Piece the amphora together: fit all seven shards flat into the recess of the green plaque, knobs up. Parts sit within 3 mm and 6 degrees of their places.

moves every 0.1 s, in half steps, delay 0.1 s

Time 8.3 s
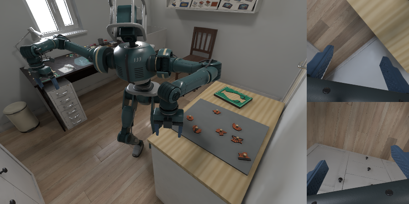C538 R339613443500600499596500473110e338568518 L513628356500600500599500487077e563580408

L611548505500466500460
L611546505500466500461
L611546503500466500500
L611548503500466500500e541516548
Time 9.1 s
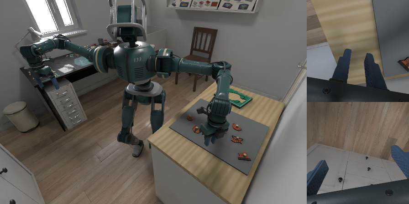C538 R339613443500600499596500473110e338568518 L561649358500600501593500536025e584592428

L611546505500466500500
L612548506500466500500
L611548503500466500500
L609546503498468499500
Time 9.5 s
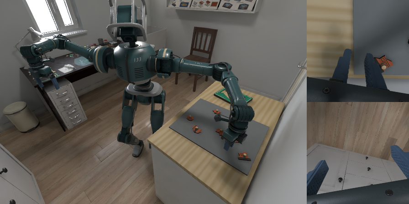C538 R339613443500600499596500473110e338568518 L586659360500600501581500559025e587595433

L598542504498470499500
L584536504501474498500
L558526501501482498500
L535518499498490499500
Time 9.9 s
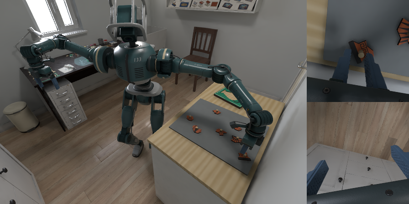C538 R339613443500600499596500473110e338568518 L606668361500600501567500575025e586597431

L517520498498496499500
L506526500
L498518499
hold
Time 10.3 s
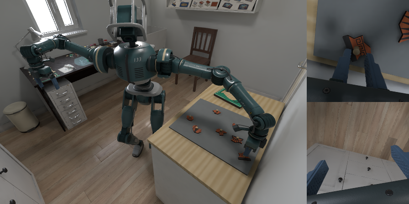C538 R339613443500600499596500473110e338568518 L609672361500600500564500576025e585599429

L500500500
hold
L500504500
L499516498
L497530497
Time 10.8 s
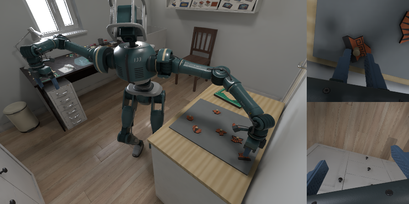C538 R339613443500600499596500473110e338568518 L609673361500600500564500576025e585599429

L497532497e492502485
L500526500
L501512498
hold
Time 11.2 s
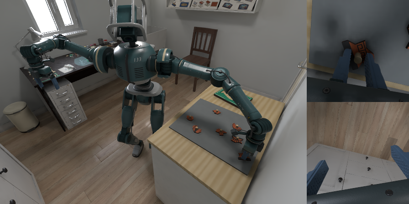C538 R339613443500600499596500473110e338568518 L609679360500600500565500576025e583600426

hold
L500502500501500498475
hold
L500502500500500500500
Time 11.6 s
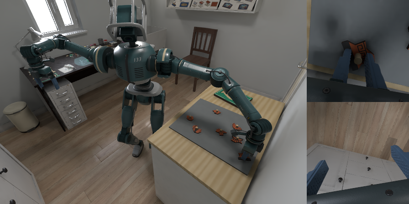C538 R339613443500600499596500473110e338568518 L609679360501600500564499577025e583600426

hold
hold
hold
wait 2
L500492500
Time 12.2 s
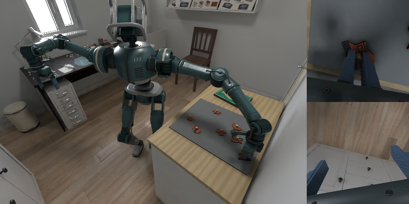C538 R339613443500600499596500473110e338568518 L609679360501600500564499577012e583600426

L501480502
L505470512500496500500
L512464526500494500500
L522460548500490500500
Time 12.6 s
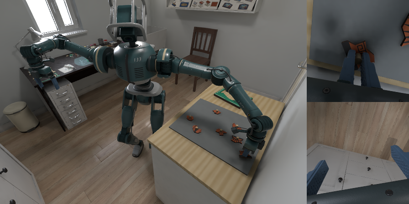C538 R339613443500600499596500473110e338568518 L609674362501600500563499578012e584599429

L532462571500486500500
L540470590500482500500
L545480601499480502500
L548492606499480502500
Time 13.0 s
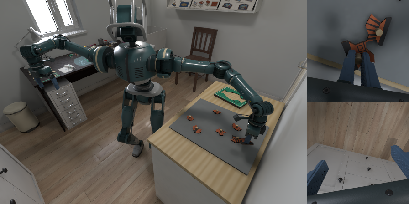C538 R339613443500600499596500473110e338568518 L616667378501600500554500584012e592598445

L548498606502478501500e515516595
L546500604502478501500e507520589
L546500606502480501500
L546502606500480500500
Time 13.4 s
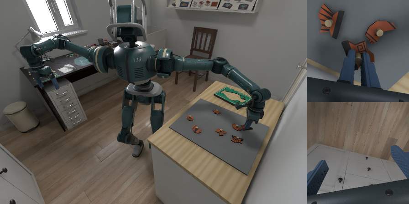C538 R339613443500600499596500473110e338568518 L626666401500600500540500592012e596602467

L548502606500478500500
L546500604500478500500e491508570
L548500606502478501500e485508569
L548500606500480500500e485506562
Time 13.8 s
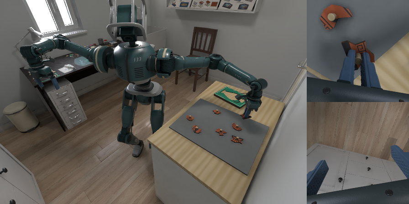C538 R339613443500600499596500473110e338568518 L636667424500600500525500597012e595603484

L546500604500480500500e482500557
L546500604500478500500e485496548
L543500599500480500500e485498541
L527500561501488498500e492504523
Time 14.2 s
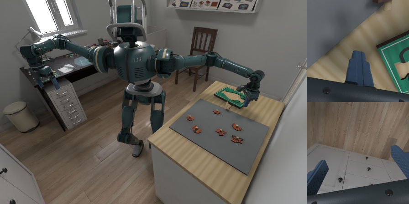C538 R339613443500600499596500473110e338568518 L646667447500600499509500600000e591604496

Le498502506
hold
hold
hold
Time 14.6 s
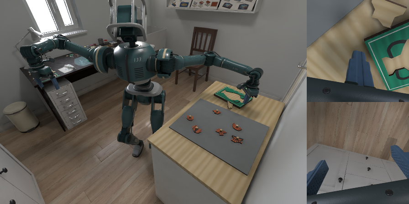C538 R339613443500600499596500473110e338568518 L648667452501600500506500600000e590604499

L500500500
L496488501500500500525
L483456502499500502500
L474440503
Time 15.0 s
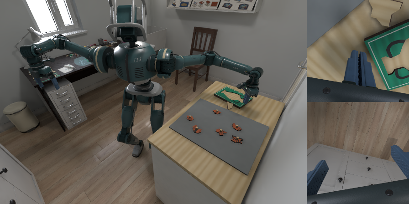C538 R339613443500600499596500473110e338568518 L647665452501600500506500600007e590603500

L482462503
hold
hold
hold
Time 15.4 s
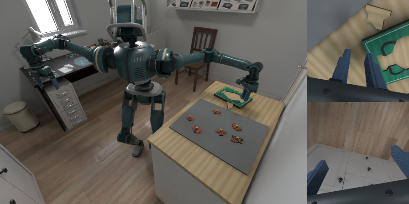C538 R339613443500600499596500473110e338568518 L645658452500600500506500600025e589600503

hold
hold
L501500498
L501500496
L500500494 B500500502
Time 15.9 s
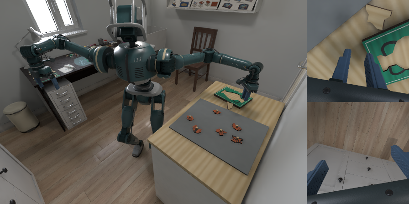C538 R339613443500600499596500473110e338568518 L645658452500600500506500600025e589600502

L498500491502502501500 B500500504
L497500487 B501499506
L497500482500504500500 B501499507
L496500478 B501499509
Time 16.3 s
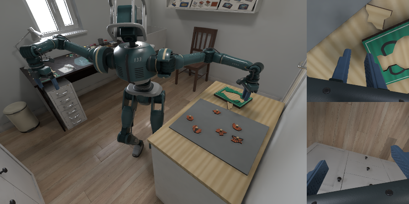C538 R339613441500600499597500475110e338568516 L645658452500600500505500600025e589599502

L495500474500504500500e506508485 B500499511
L495500472500506500500 B501499512
L494500467500506500500 B501498514
L494500463500506500500 B501498515
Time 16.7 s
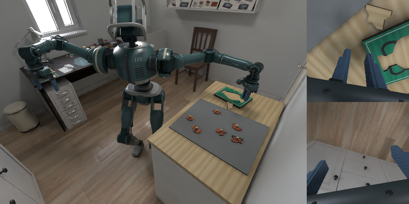C538 R341613437500600499597500478110e337568512 L645658452500600500506500600025e590600503

L492500461500506500500 B501498516
L493500459500508500500 B502498518
L492500454500508500500 B502498519
L490500452500508500500 B501498520
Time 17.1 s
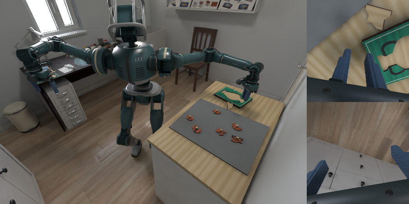C538 R343613430500600499599500483110e335568505 L645658452500600500506500600025e591600504

L491500450500508500500e510504472 B501498521
L491500448500508500500e511510468 B502498522
L490498445498508501500e510504470 B502498522
L488500445500510500500e511498468 B502497523
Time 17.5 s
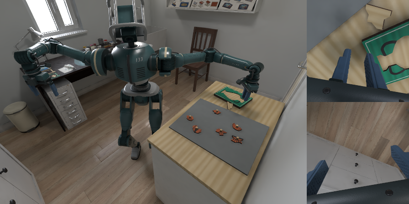C538 R347613422500600499599500489110e334568496 L645658452500600500506500600025e592600505

L490500445500510500500 B502497524
L489500441500510500500 B502497524
L489502441500510500500 B502498524
L489500443500510500500 B502498525
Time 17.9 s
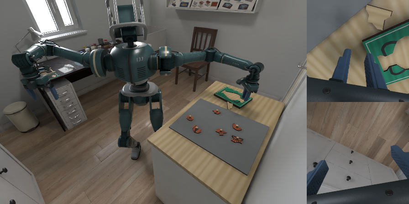C538 R351613413500600499600500496110e333568486 L645658452500600500506500600025e593600505

L489498443500510500500 B502498525
L489500441500510500500 B502497524
L489500443498510499500e510506465 B502497524
L490500445498508499500 B502497524
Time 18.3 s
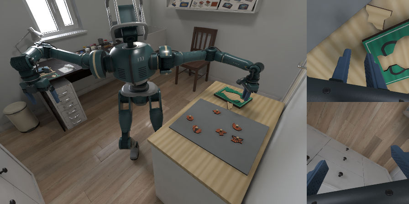C538 R356613404500600499600500504110e333568476 L645658452500600500506500600025e594599506

L490500445500508500500 B501498523
L490500445500510500500 B501498523
L490500447500510500500 B502498522
L491500450500508500500 B502497521
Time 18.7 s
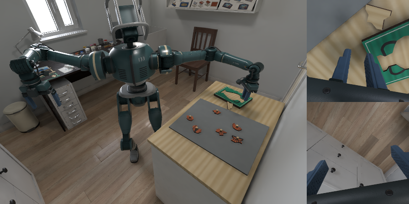C538 R362613396500600499599500511110e334568466 L645658452500600500506500600025e594599507

L490500452500508500500 B502498520
L491500456500508500500 B501498519
L493500459500506500500 B501498518
L494500461500506500500 B501498517
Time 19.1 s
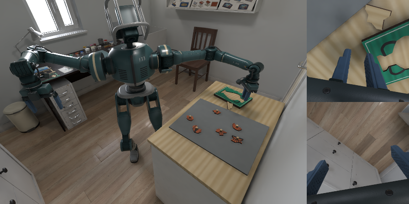C538 R367613389500600499599500517110e335568458 L645658452500600500506500600025e594598507

L494498463500506500500 B502498516
L495500465500506500500 B501499514
L495500472500504500500 B501499512
L494500476498504499500 B501499511
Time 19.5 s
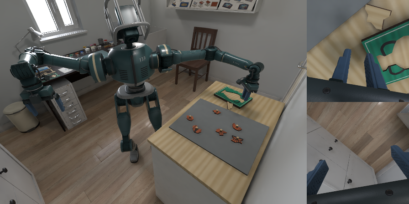C538 R371613385500600500598500521110e336568451 L645658452500600500506500600025e594598507

L496500478500504500500 B501499509
L497500481500504500500 B500499508
L497500487 B500499506
L498500491 B500499504
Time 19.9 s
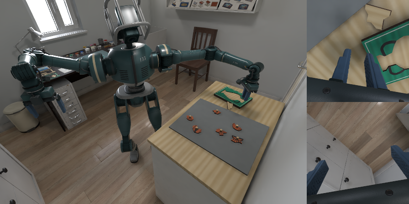C538 R374613382500600499597500524110e337568447 L645658453500600500505500600025e594597507

L498500493 B501500502
hold
hold
hold
